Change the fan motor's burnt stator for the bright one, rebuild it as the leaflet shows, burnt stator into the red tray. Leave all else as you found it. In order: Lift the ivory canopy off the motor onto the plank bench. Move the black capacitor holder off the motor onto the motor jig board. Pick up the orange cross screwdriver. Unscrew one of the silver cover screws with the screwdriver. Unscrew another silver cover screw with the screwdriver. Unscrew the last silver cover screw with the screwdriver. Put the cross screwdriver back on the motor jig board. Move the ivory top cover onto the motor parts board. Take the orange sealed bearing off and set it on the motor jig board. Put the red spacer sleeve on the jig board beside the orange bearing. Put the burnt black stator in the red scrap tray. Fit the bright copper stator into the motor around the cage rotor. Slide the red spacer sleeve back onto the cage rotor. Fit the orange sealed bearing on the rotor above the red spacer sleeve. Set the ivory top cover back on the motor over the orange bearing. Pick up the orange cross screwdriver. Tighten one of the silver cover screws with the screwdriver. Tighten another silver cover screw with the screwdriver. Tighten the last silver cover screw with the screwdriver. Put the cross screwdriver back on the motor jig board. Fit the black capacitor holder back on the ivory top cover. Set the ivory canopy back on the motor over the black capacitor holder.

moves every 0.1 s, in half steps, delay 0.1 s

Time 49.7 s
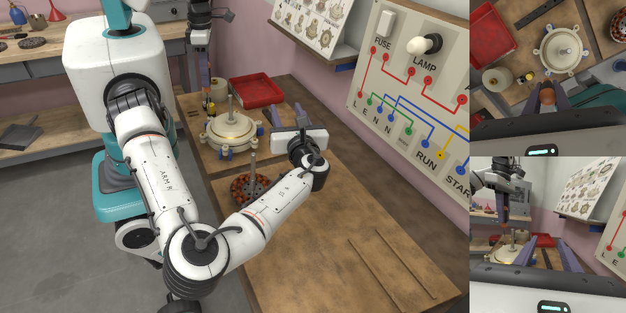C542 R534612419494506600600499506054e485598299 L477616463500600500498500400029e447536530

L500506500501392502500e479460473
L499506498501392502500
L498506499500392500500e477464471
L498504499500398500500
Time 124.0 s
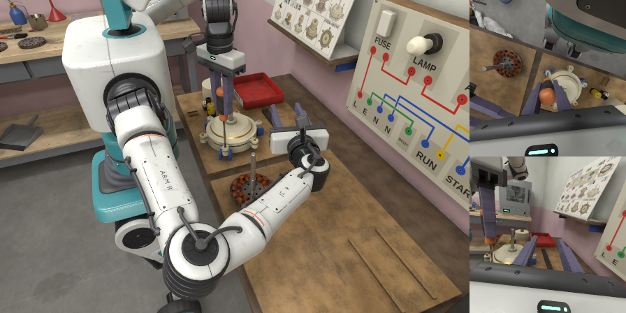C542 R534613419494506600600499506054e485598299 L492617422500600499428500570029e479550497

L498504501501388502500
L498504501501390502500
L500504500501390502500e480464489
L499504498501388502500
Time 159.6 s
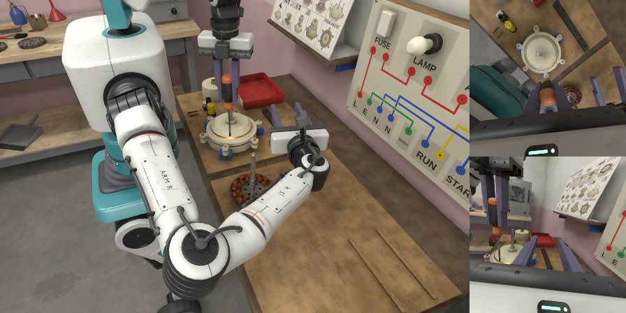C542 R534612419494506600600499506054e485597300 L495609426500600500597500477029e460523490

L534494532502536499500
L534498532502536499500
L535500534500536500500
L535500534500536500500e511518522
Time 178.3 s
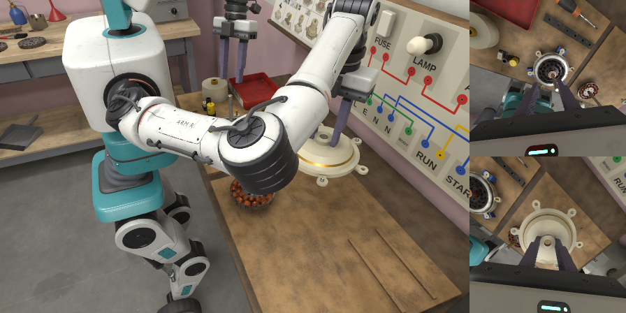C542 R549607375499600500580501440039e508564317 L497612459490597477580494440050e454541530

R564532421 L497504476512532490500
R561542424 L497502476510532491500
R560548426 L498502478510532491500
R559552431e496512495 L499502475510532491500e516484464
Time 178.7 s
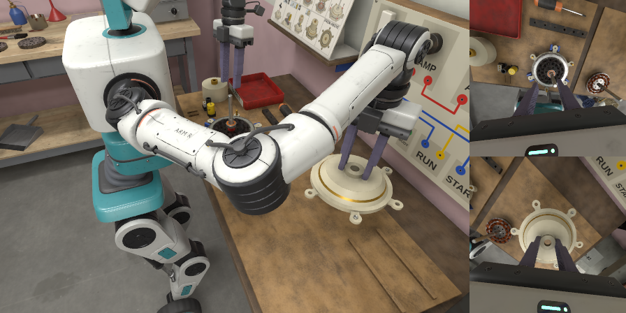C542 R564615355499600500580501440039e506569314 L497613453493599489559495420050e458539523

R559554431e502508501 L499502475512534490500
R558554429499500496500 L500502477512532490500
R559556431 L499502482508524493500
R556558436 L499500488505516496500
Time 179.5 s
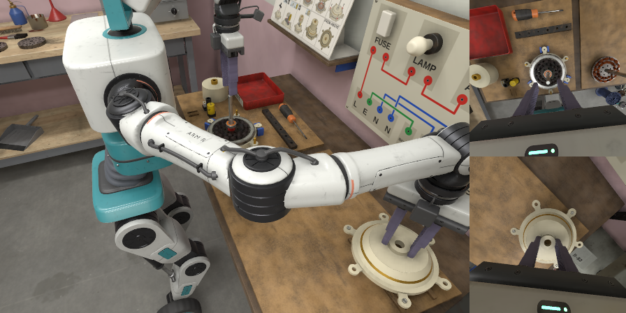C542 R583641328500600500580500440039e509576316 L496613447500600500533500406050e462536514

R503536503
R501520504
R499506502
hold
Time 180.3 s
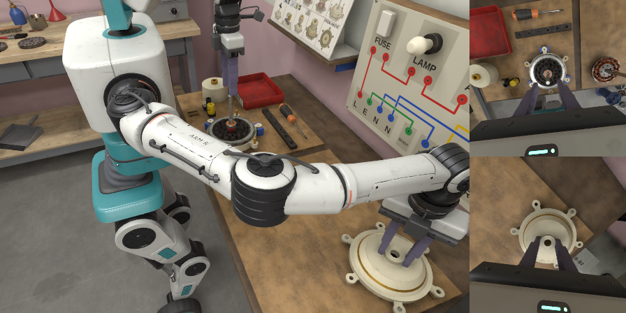C542 R584651328500600500580500440039e510579316 L496613447500600500533500406050e463536513

hold
hold
hold
hold
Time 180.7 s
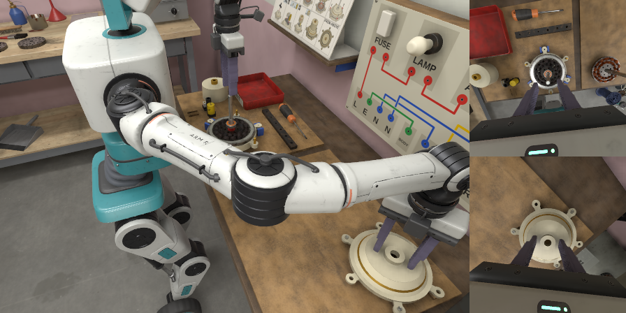C542 R584651328500600499580499440058e510579316 L496613447500600500533500406050e463536513

R500498500
R500486500
R499472502502500499540
R491454513504496501540
R480444525509492502540
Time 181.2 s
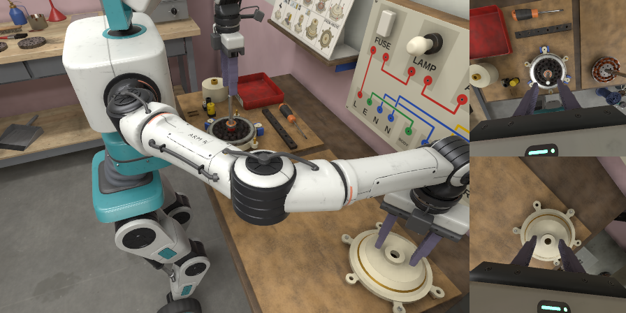C542 R584648328501600500580500440058e509578316 L496613447500600500533500406050e463536513

R466454548515484500540
R449474569521478500540
R442486580525474501537e466498468
R440492580525474501500e469500472
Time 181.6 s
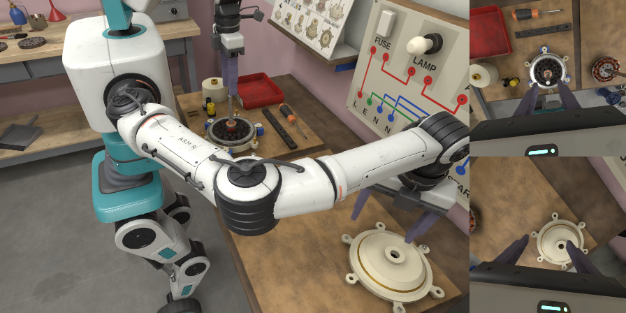C542 R575638341500599513587506452109e505577311 L496613447500600500533500406050e463536513

R440492580525474501500
R440490580525472501500
R440490580527472500500
R438490581528474502500
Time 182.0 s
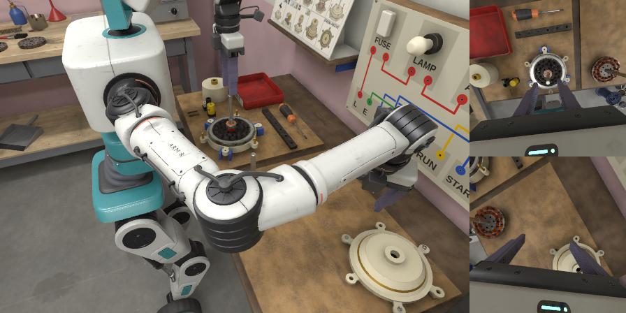C542 R563636359496595530595513473118e498578306 L496613447500600500533500406050e463536513

R438490581526474503500
R440490578525474501500
R440488578527474500500
R438488579527474500500
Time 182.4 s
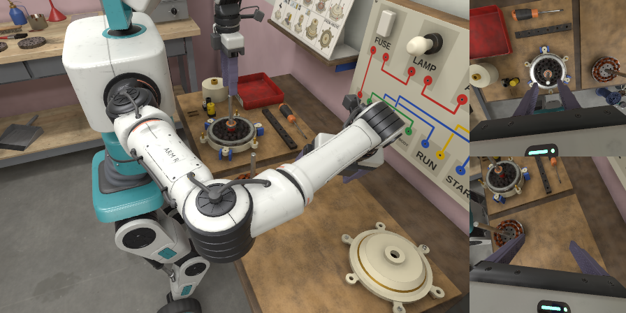C542 R551634374489589545598516492118e495580304 L496613447500600500533500406050e463536513

R438488579525474501500
R439488576525472501500
R439486576525472501500
R437486577525474501500e512498511
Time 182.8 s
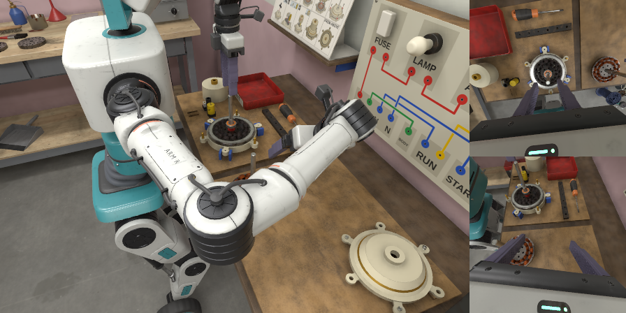C542 R538631392479579558598515515118e495581304 L496613447500600500533500406050e463536513

R437486575525474501500e516498512
R439488574527474500500e519502515
R439488574527474500500
R437488575525474501500
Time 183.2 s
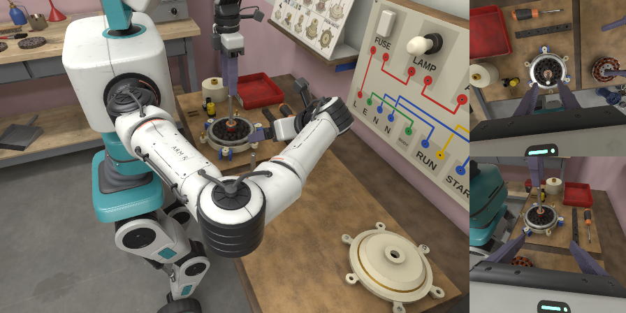C542 R525628409467567566592510537118e499581306 L496614447500600500533500406050e463536513

R437498575521478502500
R440512574519482501500 L500502500
R447524568513488500500 L500512500
R455534559508492500500 L500528500
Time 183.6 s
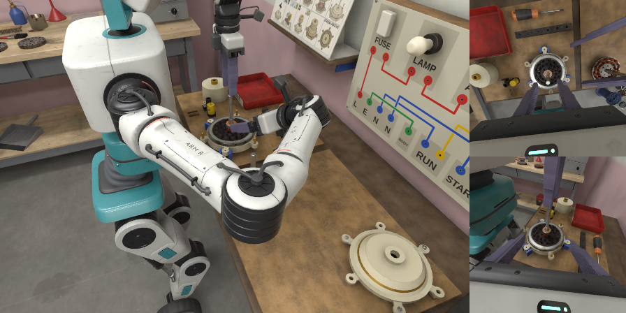C542 R510629427454555570584502554118e506584312 L496614447500600500533500406050e463536513

R459542554e529510535 L500554500
R463548552 L500576500
R467548549 L499588498e524526497
R471546542 L499592498499500498500e525528493
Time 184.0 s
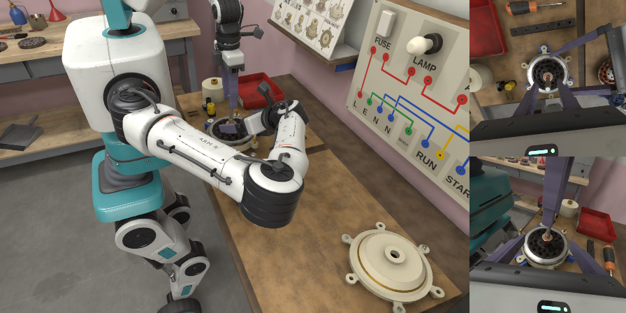C542 R501638440452553570582500557118e513587320 L496627447500600500533500406050e466539513

R481538527 L500584500e523530493
R491532513 L500570500e521528494
R499528504 L500550500e515520495
R500524500 L500532500e510512497
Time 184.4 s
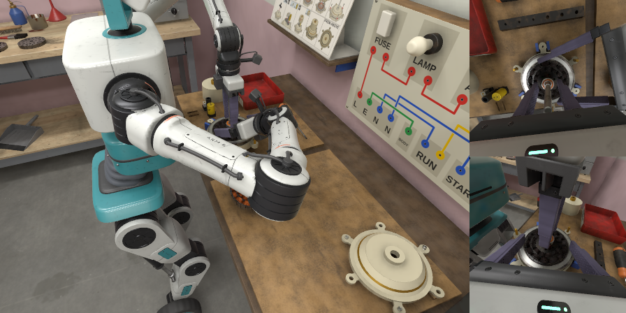C542 R497646445452553570583500556118e517590326 L496643447500600500533500406050e471546511

R500514500 L500514500
hold
hold
L500500500500500500460
L500500500500500500460
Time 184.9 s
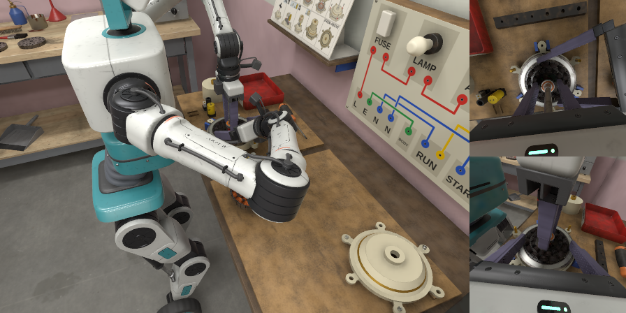C542 R497648445452552570583500556118e517592327 L496647447501600500533500406050e473547511

L502500499500500500460
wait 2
L501500502
hold
L500500500500500500460
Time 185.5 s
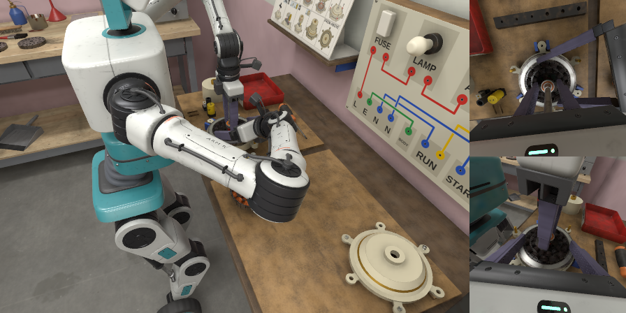C542 R497648445452552570583500556118e517592327 L496647447501600500533500406037e473548510

L500500500500500500490
L500500500500500500490
L500500500500500500490
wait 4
L500494500
L500488500
L500482500
L500474500
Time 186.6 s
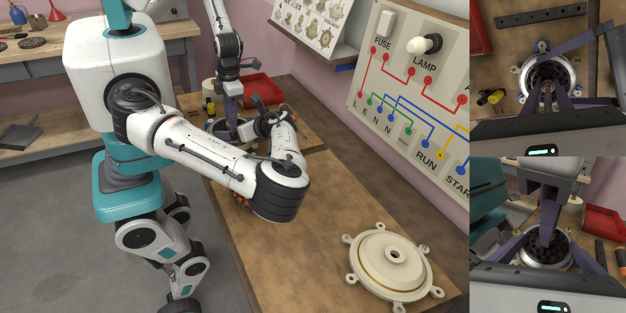C542 R497648445452552570582500557118e517592326 L496647447501600500533500406034e473547511

L500470500
L502468499
L500456500
L500452500
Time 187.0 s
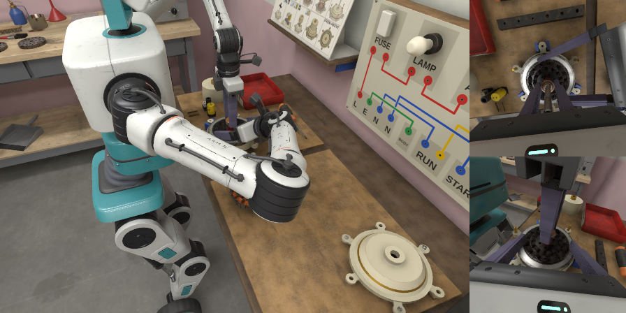C542 R497648445452552570582500557118e517592326 L496644447500600500533500405034e472546511

L500440500
L500426500e478474504
L502400499e470464505
L501382502e466460506
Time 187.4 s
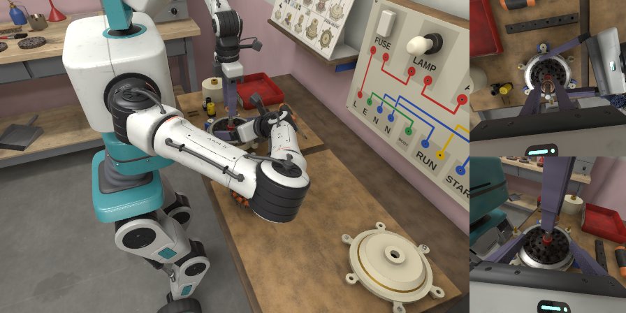C542 R497648445452552570582500557118e517592326 L496631447500600500533500405034e468542513

L502382514e462464513
L501396533e459472523
L499438567e457492546
L497512597e459516566
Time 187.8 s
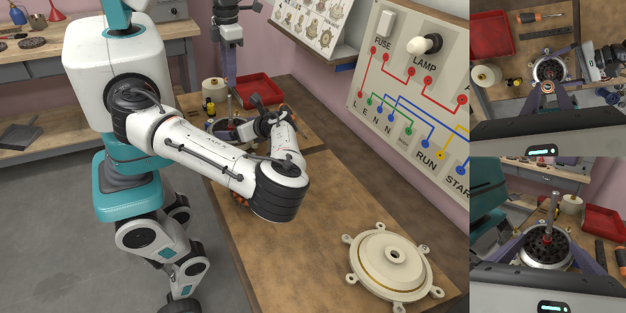C542 R497648445452552571583500556118e517592327 L496607451502600499533499406034e460535516

L498550607e461532574
L498556601e462540570
L499564588e467542558
L498576580e473544550
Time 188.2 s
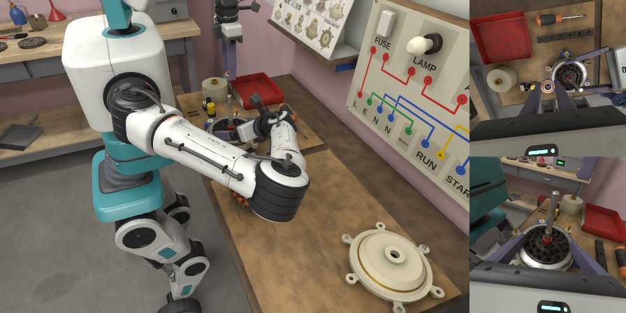C542 R497648445452552570583500556118e517592327 L496617474501600499533499406034e451541532

L499582575e476546545
L501584573e478548540
L501586566e481546535
L500586556e485544527
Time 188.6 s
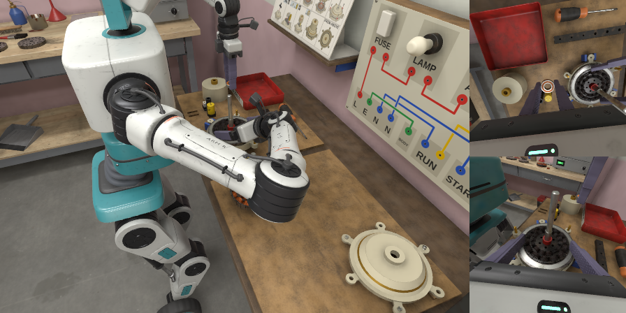C542 R497648445452552570583500556118e517592326 L496633488500600500533499406034e446551542

L501586537e499542517
L501586518e509538510
L500574508e515530502
L501558502e515524500
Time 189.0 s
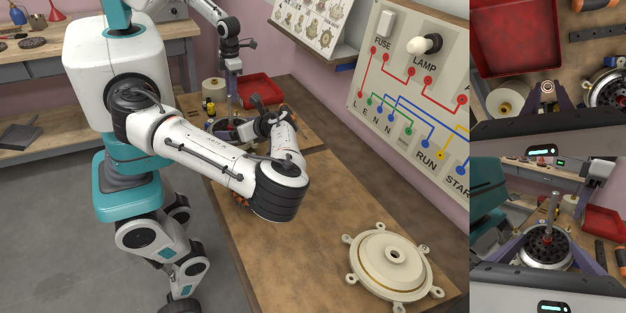C542 R497648445452552570583500556118e517592326 L496652497500600500533500405034e445561547

L502538499e512518499
L502522499e506512500
L500510500e502504499
hold
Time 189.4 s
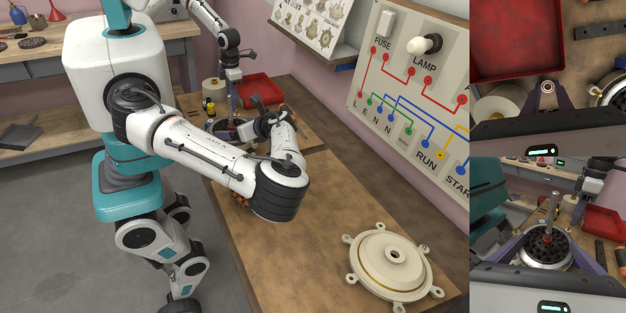C542 R497648445452552570583500556118e517592327 L496661497500600500533500406034e448565547

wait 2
L500502500
L500502500498500501514
L502500499
hold
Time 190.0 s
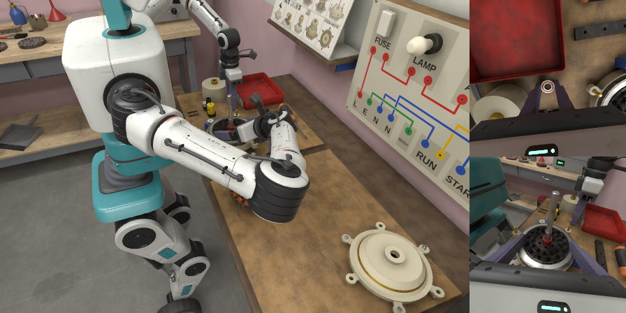C542 R497648445452552570583500556118e517592326 L496661497500600500533500406034e448565547

hold
hold
hold
L500498500
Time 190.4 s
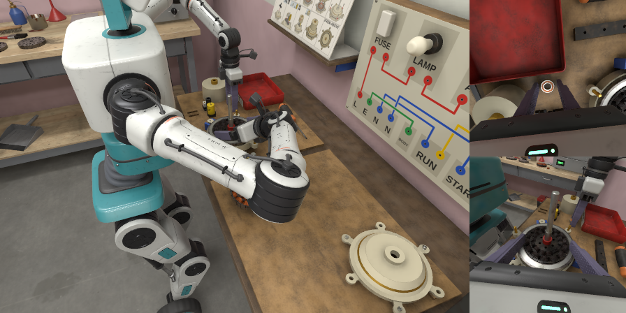C542 R497648445452552570583500556118e517592326 L497661497500600500533500406048e448565547

L500488500
L500472500
L499448498
L502428491501500502486
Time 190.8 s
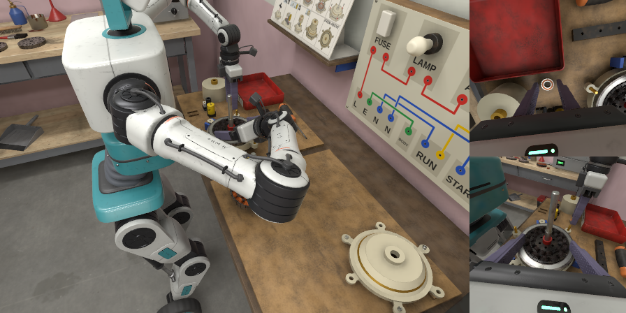C542 R497648445452552570583500556118e517592326 L496658497500600499533499406048e447564547

L509422468499500504500e513460480
L519426442497500509500e537460464
L525442422496500514500e560468449
L527460409496500514500e573480437
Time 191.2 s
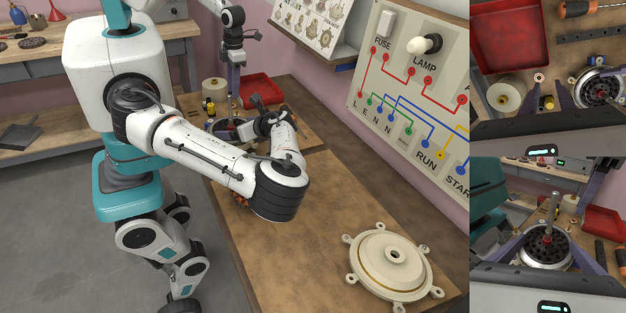C542 R497648445452552570583500556118e517592327 L499640488496600498533500406034e449556543

L529468402494500514500e573488430
L529470402494500514500e568494428
L529470402494500514500e565498424
L522472404494500514500e557500425
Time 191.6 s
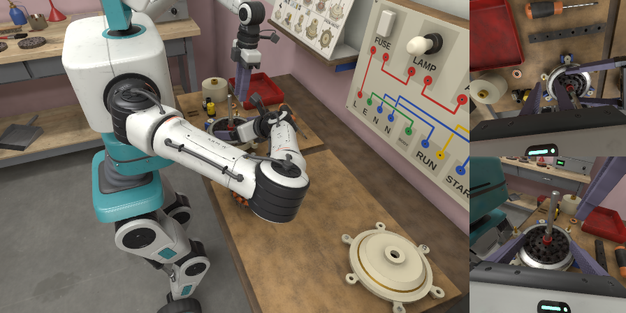C542 R497648445452552570583500556118e517592327 L504634469486599495533500406034e465552527

L492484415495500510500
L461502430495500506500
L449532455
L459558474
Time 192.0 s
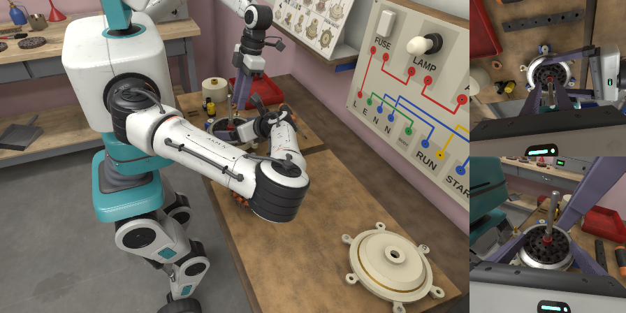C542 R497648445452552570583500556118e517592327 L500631449478597492533500405034e473552515

L478572490e510522499
L493570498
L500554500
L502532501
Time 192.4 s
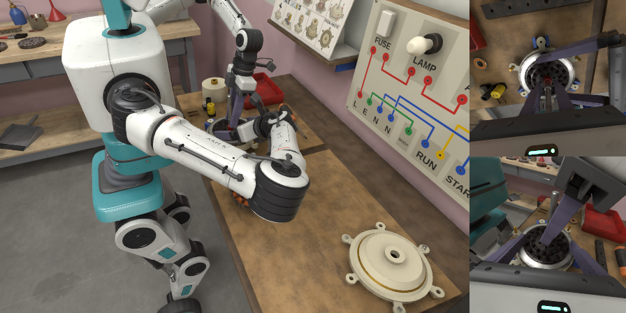C542 R497648445452552570583500556118e517592327 L496644446477597492533500405034e476557514

L501516502
hold
hold
L502500499500500500466
hold
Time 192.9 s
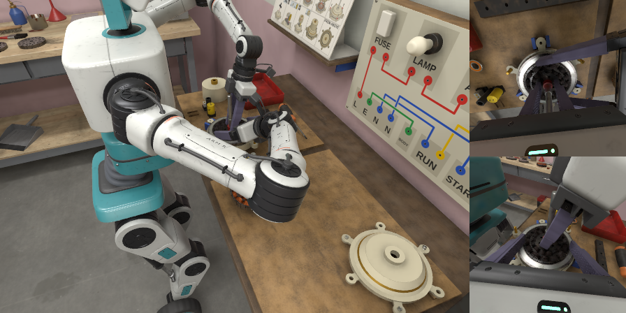C542 R497648445452552570583500556118e517592327 L496649447478597492533499406034e476559514

hold
hold
hold
hold
L500488500
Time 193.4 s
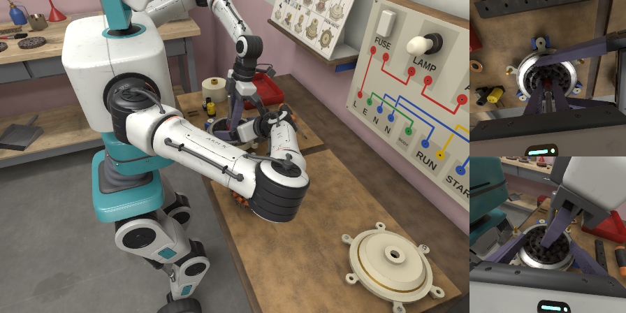C542 R497648445452552570583500556118e517592327 L496649446478597492533500406024e476559514

L500470500
L500446500
L501424502e484462501
L501408502e479454500
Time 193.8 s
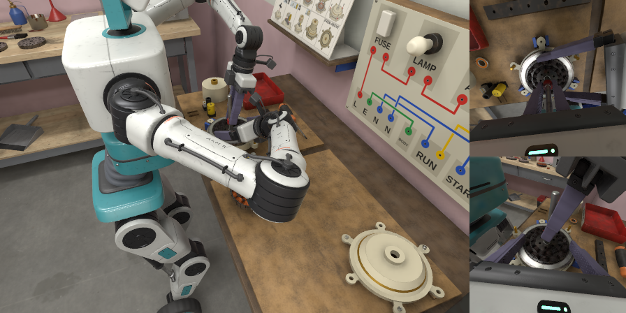C542 R497648445452552570583500556118e517592327 L496640446478597492533500406024e475556515

L500400500e479456498
L498396501e479458494
L498400507e478462496
L493426531e472474517
